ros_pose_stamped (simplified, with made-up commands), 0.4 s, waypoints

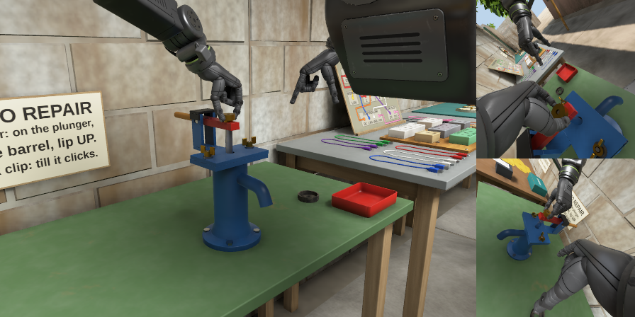R 432 -154 312, 0 0 -100, 65 76 0, 60, tips 12 -10 103, 13 88 104, 5 36 62, -8 34 55, -18 33 50. L 480 55 291, 0 1 -100, -2 100 1, 12, tips 20 -23 104, 12 -58 105, 6 -37 53, -8 -35 47, -18 -35 43. Base. Camera -193 462 414, 81 -52 -27, -55 -84 -2
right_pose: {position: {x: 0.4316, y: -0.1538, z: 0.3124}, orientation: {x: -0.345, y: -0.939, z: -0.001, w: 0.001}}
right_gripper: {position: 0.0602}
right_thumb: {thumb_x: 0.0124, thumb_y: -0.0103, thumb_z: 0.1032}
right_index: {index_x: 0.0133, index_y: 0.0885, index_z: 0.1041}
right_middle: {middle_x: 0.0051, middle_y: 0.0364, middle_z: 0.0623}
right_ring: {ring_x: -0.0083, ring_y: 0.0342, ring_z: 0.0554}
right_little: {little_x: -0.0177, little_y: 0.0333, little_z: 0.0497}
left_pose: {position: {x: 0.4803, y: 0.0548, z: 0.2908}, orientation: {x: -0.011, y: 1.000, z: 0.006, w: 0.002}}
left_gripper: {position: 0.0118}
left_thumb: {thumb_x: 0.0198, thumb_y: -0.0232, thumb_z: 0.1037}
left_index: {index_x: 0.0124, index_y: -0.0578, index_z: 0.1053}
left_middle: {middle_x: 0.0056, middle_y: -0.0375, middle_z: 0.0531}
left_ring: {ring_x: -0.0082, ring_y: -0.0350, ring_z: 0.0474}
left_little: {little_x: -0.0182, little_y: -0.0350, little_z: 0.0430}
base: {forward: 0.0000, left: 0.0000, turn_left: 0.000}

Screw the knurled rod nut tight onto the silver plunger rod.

right_pose: {position: {x: 0.4310, y: -0.1544, z: 0.3124}, orientation: {x: -0.345, y: -0.939, z: -0.002, w: 0.001}}
right_gripper: {position: 0.0603}
right_thumb: {thumb_x: 0.0124, thumb_y: -0.0106, thumb_z: 0.1037}
right_index: {index_x: 0.0132, index_y: 0.0887, index_z: 0.1040}
right_middle: {middle_x: 0.0056, middle_y: 0.0367, middle_z: 0.0626}
right_ring: {ring_x: -0.0083, ring_y: 0.0342, ring_z: 0.0548}
right_little: {little_x: -0.0183, little_y: 0.0333, little_z: 0.0490}
left_pose: {position: {x: 0.4781, y: 0.0535, z: 0.2910}, orientation: {x: 0.336, y: 0.942, z: -0.004, w: 0.000}}
left_gripper: {position: 0.0002}
left_thumb: {thumb_x: 0.0073, thumb_y: -0.0341, thumb_z: 0.1007}
left_index: {index_x: 0.0153, index_y: -0.0412, index_z: 0.1004}
left_middle: {middle_x: 0.0057, middle_y: -0.0375, middle_z: 0.0530}
left_ring: {ring_x: -0.0090, ring_y: -0.0357, ring_z: 0.0466}
left_little: {little_x: -0.0180, little_y: -0.0352, little_z: 0.0431}
base: {forward: 0.0001, left: 0.0000, turn_left: 0.000}
